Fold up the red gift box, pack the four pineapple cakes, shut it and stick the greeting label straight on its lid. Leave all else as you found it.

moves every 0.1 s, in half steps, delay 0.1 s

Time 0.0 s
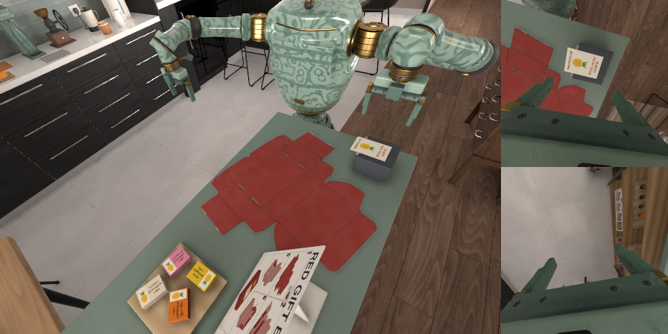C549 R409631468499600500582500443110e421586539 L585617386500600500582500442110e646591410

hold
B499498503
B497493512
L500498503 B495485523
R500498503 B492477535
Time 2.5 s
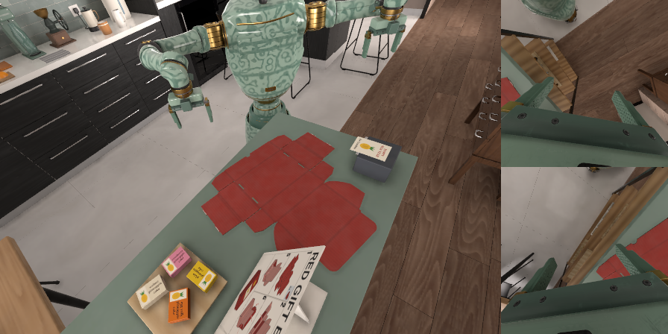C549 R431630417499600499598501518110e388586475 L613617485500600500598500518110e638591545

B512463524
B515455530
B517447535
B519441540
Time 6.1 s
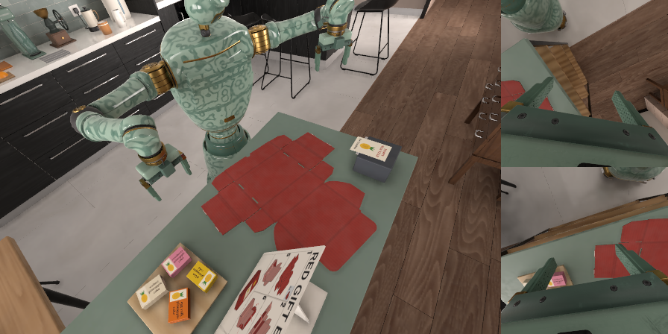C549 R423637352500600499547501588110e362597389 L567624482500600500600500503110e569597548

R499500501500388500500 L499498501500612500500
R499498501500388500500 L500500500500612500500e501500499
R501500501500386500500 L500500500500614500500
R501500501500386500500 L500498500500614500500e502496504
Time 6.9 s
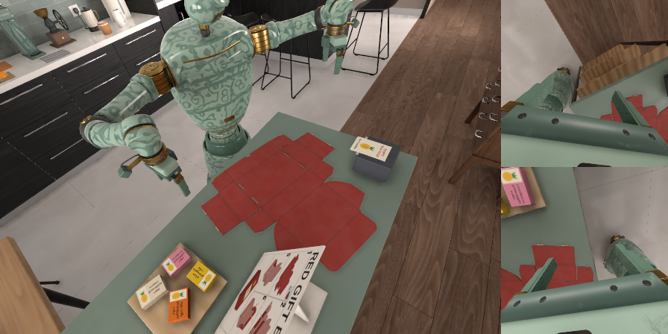C549 R423637353499600499413500550110e363604388 L567624482500600500507500400110e570598548

R513510509491420498500e494522503 L473518470494576495500
R525520520484452494492 L448536441490542488492
R531526526483470492500 L436544425487524485500e512502451
R534528526483472492491 L432544421484520485491e512506440
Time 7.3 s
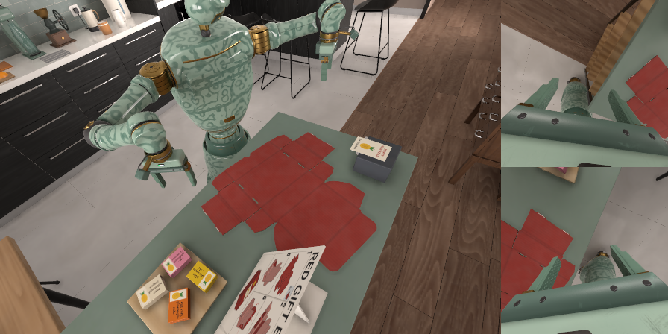C549 R426640355503600492400504501093e363609389 L560629474505600495459498409093e571599545

R535526527481472491500 L430544422484520485500e513512436
R534526528481472491492 L430546422485520486492
R532526527481470491500 L430544422485522486500
R534526526484470491491 L430546422482522487491
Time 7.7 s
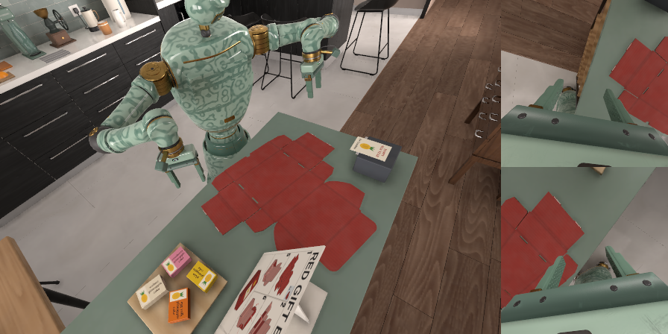C549 R434646361512597480402508480076e361617390 L547638458514598484445494416076e573600530

R535526527484470491500 L430546422482520487500
R535526527481472491492 L430546422482520487492
R534526528481472491500 L428544422484522485500
R534524528481472491492 L429544424484522485492
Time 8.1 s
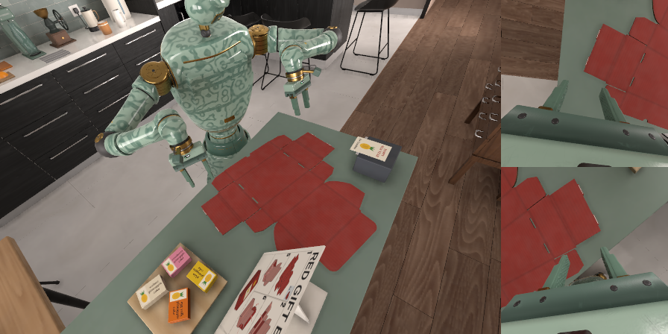C549 R441652366523593472410510458059e361624392 L533648442520594471432492427059e572607511

R532524527483472492500 L433542428485520486500
R529520524486474492500 L441538437487516488500
R519514518491484495500 L459524456490512493500
R510506510494492497500 L478510477493506496500
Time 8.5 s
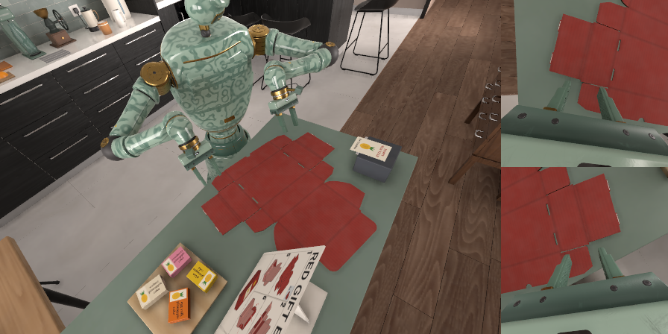C549 R447657371534588467420508440051e360631395 L519657427523588459422492438051e565616491

L493504493
hold
hold
L500498500
hold
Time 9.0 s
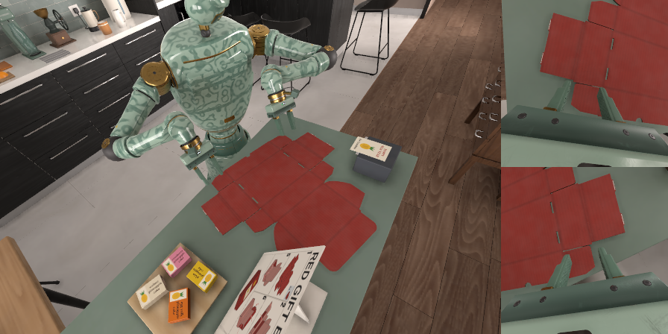C549 R448657372535587466421508439051e360632395 L518657426524587458421492439051e564617490

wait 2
Re496490499
Re490472493
Re487460491
Re488460492
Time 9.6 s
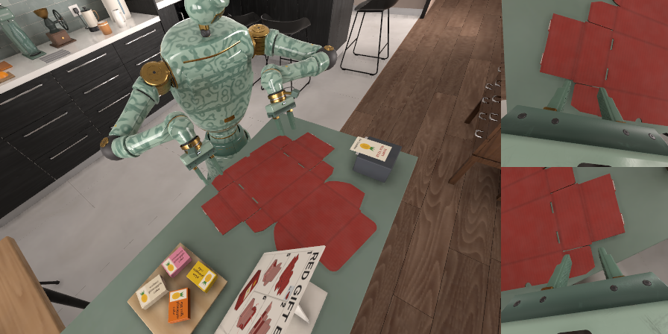C549 R448657372534587466421508439051e359627394 L518657426524587458421492439051e564617490

hold
hold
hold
hold
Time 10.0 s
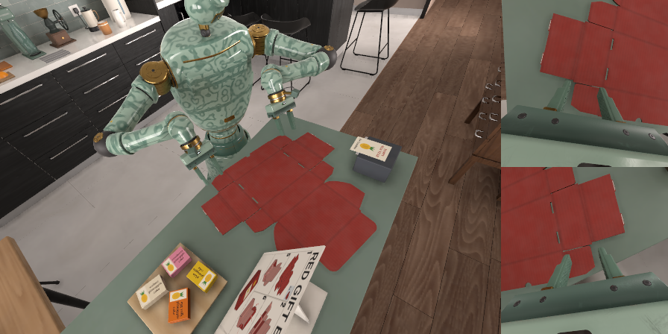C549 R448657372535587466421508439051e358624394 L518657426524587458421492439051e564617490

R504518501500498500500 L494518503
R510538504 L492540506
R513548504500498500500 L490552505500498500500
R510546504500498500500 L492548503
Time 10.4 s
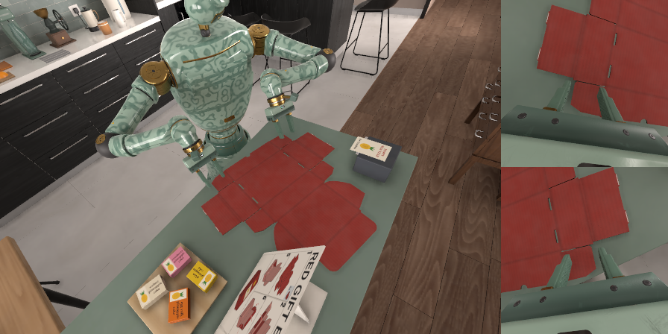C549 R450664372535588467422508438051e359628394 L517664426524588458421492439051e563622490

R506534503 L493536505e492534503
R503524503 L497524503
R501512501 L500512503
hold
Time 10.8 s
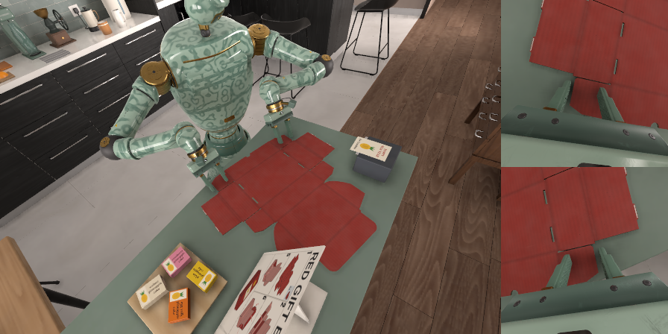C549 R451668372535587466422507438051e360630395 L516668427524587457422492438051e562626491

hold
R504506504 L497506497
R509502508 L494500495
R512502511 L488500492
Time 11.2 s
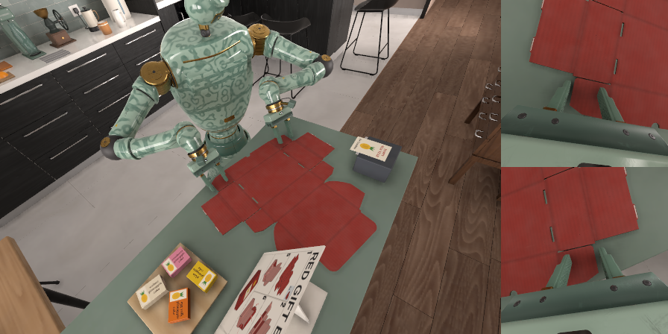C549 R451668372534587465422506438051e360630395 L516668427525587458422493438051e562626490

R513502512 L487500491
R510502510 L490500493
R509500508503498497500 L496500496
R507498507 L496496496
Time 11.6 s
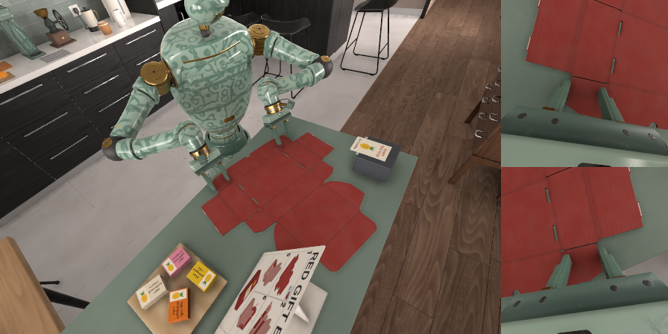C549 R452668373534588465422506438052e361631394 L514668426525588459422493438052e561626488

R507494507 L496494496
R509486508 L494484497
R509476508 L491474498
R512468511 L488468495
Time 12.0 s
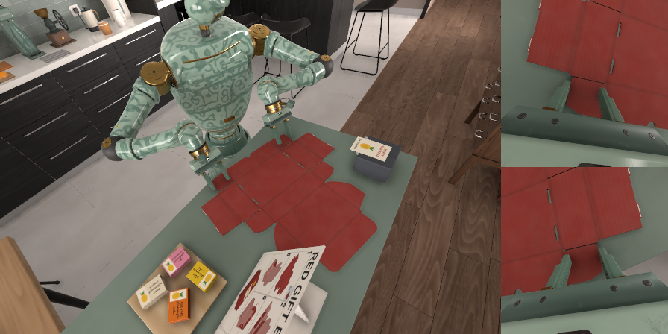C549 R452666373534588466422506438052e362630394 L515667426525588459422493438052e561625488

R510468512 L488466492
R505474507 L496472499
R496490499 L506486505
R490518493 L512518511
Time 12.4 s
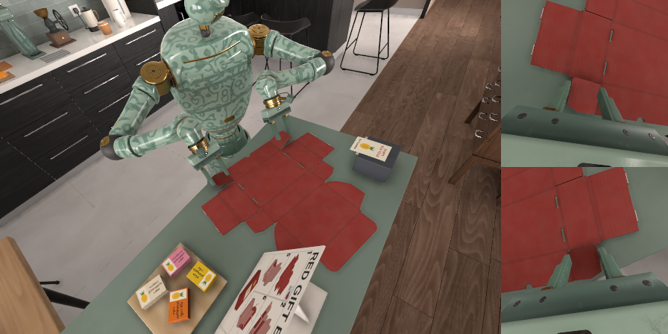C549 R453661374535588466422507438051e363628393 L514661425525588459422493438051e561620486

R488540492 L512542511
R493538496 L506540505
R499520501 L500522500
R506506505 L493506496
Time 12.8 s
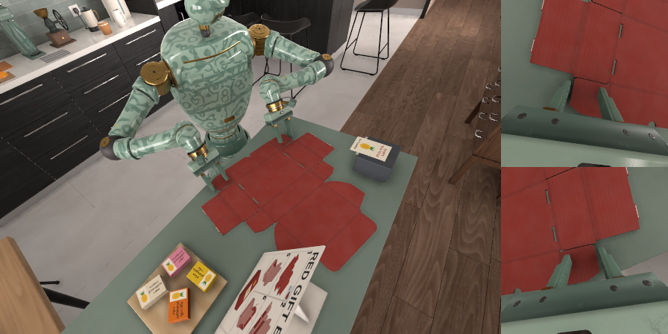C549 R451667373535588467422508438051e360630395 L516668426524588458422492438051e562625490

R509498508 L491498495
R509488508 L491486495
R507476507 L491476495
R510468510 L487468493
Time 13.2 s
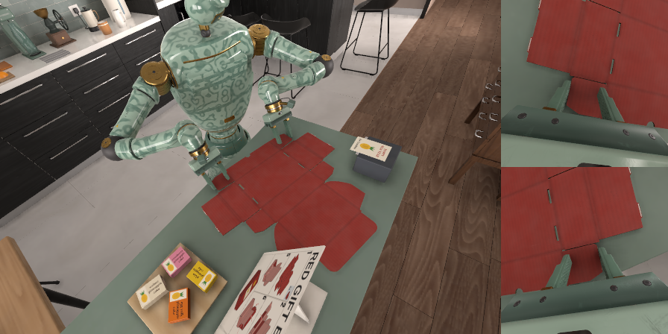C549 R452666373535588466422507438052e361630394 L515667426524588458422492438052e561625488

R513466512 L484464491499500501500
R519468518 L480466487
R524470522504498496500 L475468483497500503500
R531478526 L469476477496500504500
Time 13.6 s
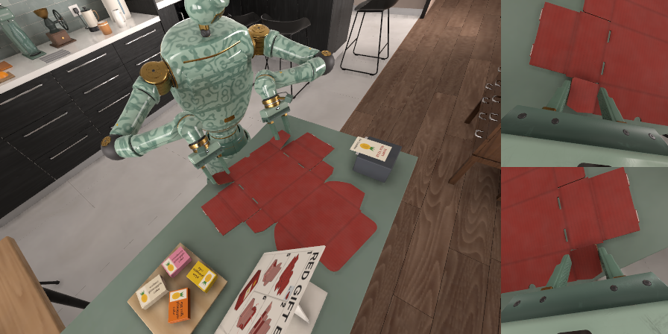C549 R454659375534587466422506438052e364628392 L513660424525587459422493438052e560619484

R535486527504500496500 L466484474497502506500
R535488527503500497500 L466488474
R532492527 L466492474497500503500
R531500529503500497500 L465500476496500504500e475512474
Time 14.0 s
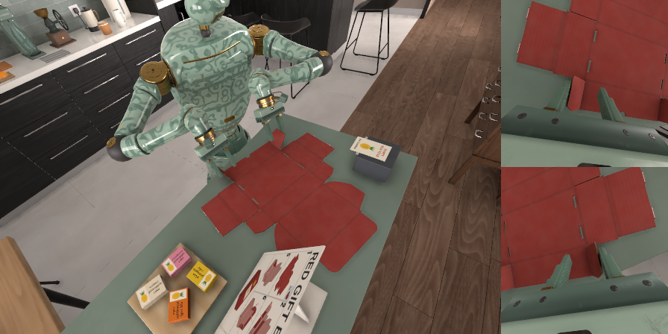C549 R461656380537587468422510438051e370627389 L506656419523588458422491438051e557616478

R534508528507500493500 L466506474493500507500e478524482
R535510527512500484500 L468508476486500515500e489538498
R531506526517500475500 L469506477481500523500e498550514
R529506524521500471500 L471508479477502528500
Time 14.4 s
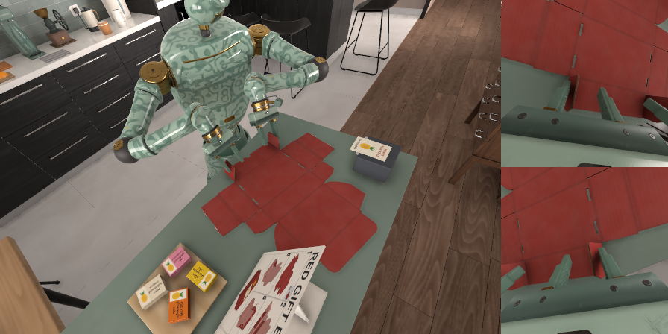C549 R468657386545586475424522439051e375631390 L498658413514586450424478439051e552623475

R528510523521500471500 L471514479477500528500
R522518520523500472500 L477520484477500528500
R516524515521500471500 L484526488477500528500
R509526508517500475500 L490528493480500525500
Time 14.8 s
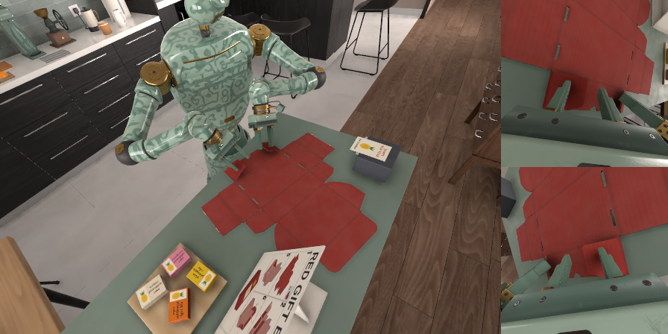C549 R473661390562578488431547445051e369638394 L493661409498578437431453445051e553635482

R504524504515500481500 L496526499484500518500
R501516501508500488500 L499518501490500510500
R503516503 L499518499
hold
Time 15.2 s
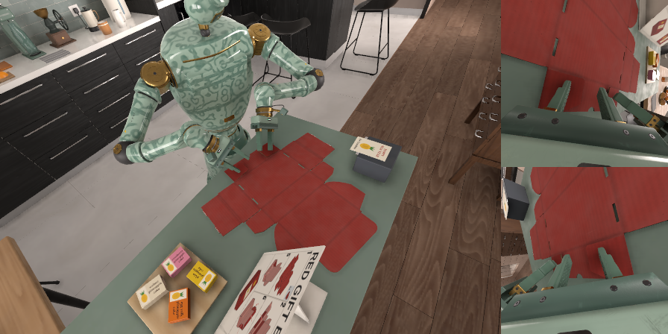C549 R473662391569572492436556448050e365640398 L493663409492571430435444449050e554640488

hold
hold
R503514503504498504500 L497516497504502501500
R501502501498498511500 L499502499511500494500
R497486500488500522500 L503486503518500484500
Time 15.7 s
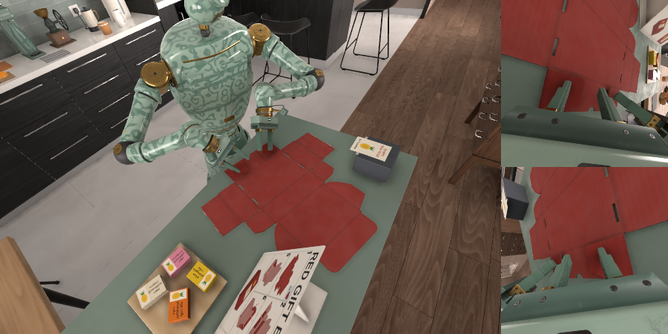C549 R474662391568573492435555447050e365640397 L493663409493573432434445449050e554640488

R487472491481500526500 L512470511522500476500
R475462483478500526500 L522460520522500474500
R465470473477500528500 L534468528523500472500
R459484468477500528495 L542482534521500471495
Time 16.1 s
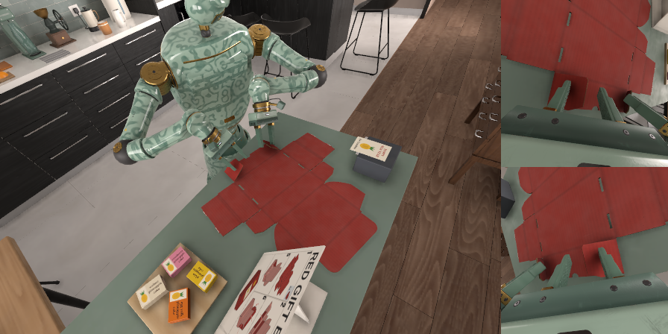C549 R470657388554582481427535441051e371634392 L496657411506582443427465442051e553630479

R466500472472502518500 L536498528510498468500
R477512481466504504495 L523510519497496465495
R483518489462504497500 L516516512489496462500
R487516491463502496495 L515516511489496462495
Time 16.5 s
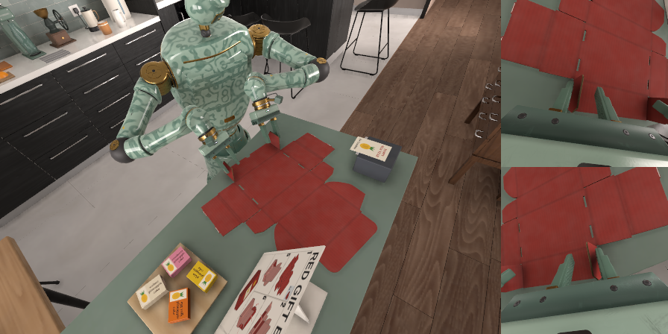C549 R464658382546579459423513437041e369632392 L503658416528579446422487439041e553622475

R488516492465502497500 L515514511489496465500
R488514492467504497495 L510512510490496469495e479504481
R491508495479502497500 L506508508492498479500e485506486
R496502499489500498500 L502504504497500489500
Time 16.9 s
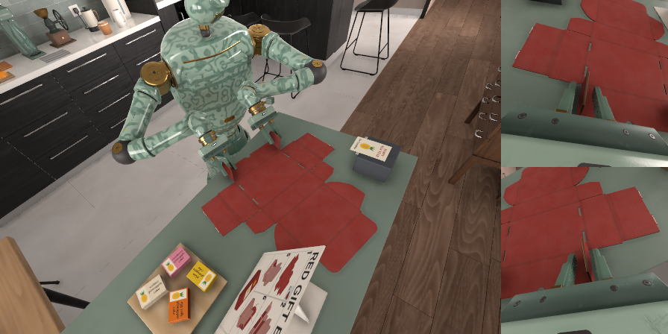C549 R461661381547567443422501437031e366637395 L505661418545567441422499438031e550622471

L501502501498500496500
R500500500
hold
hold
R500498494500500500495 L503500497500500500495
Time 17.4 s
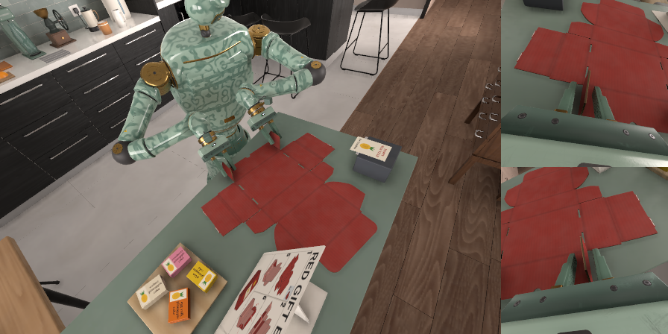C549 R461661381547566442422500437031e366637395 L506661418546566441421500438031e549622471

R502496489501500501500 L504498493503498503500
R505494488512502511495 L507496490513498509500
R507494490523500519500 L508494491523500519495
R508494491528500523495 L510494493529500524500
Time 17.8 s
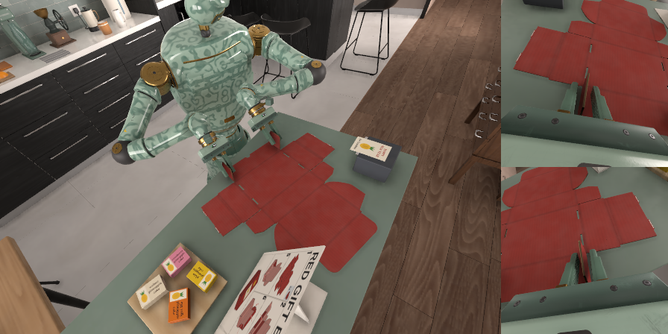C549 R462660379545569443422500438021e368636394 L506661417545569444422500437026e550621471

R508494491531500523500 L508496491529500524495
R507496490532500524495 L507496490529500524500
R507496490532500524500 L507498490529500524495
R508498491529500524497 L508498491531500526500
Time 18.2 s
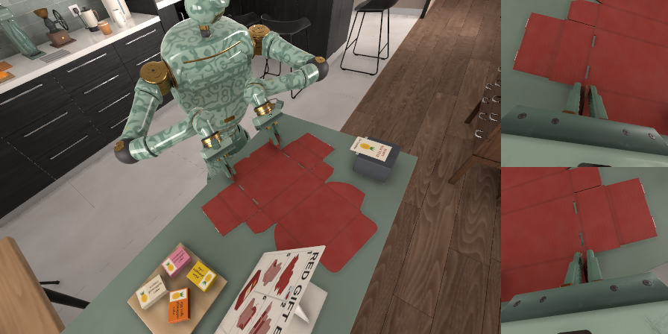C549 R464660376530588463422500437011e378628388 L508660414530588463422500437011e553619473

R508498491529500524500 L508500491531500526497
R507500490529500524497 L507500490529500524500
R507500490531500523500 L507500490529500524497
R505502491531500523500 L508502491529500524500
